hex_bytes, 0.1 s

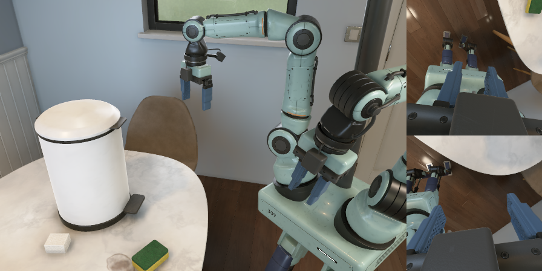R -20 431 983, 0 100 0, -64 0 77, 94. L 208 425 527, -18 97 14, -65 -22 73, 36. Camera 1570, 0 49 87, 100 -1 0

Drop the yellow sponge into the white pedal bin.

8C67BC8D980E7EE7E700082F85E8CB78C81D7CA9EA
